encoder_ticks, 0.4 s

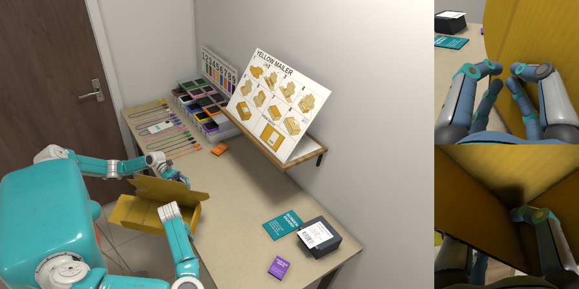R joints 71 50 -67 121 -108 89 -56, 411 -155 868, 17 2 -98, 75 -65 12, 22, tips 0 -18 123, 14 0 122, 0 17 123, -18 0 123. L joints 38 21 -25 107 -104 51 -74, 482 -18 983, 25 -95 -19, -65 -31 69, 18, tips 0 15 123, 16 0 123, 0 -16 123, -8 0 120. Torso joints 388. Base. Camera 242 -761 1900, 35 67 -65, 89 -46 0
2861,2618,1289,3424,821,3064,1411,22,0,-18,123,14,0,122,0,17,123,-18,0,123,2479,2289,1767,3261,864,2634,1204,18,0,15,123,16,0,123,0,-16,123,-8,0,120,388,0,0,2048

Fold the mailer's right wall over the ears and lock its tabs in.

2864,2615,1291,3419,824,3062,1409,7,0,-17,123,13,0,121,0,10,120,-18,0,124,2545,2170,1698,3135,781,2562,1210,18,0,15,123,17,0,123,0,-16,124,-21,0,124,388,0,0,2048
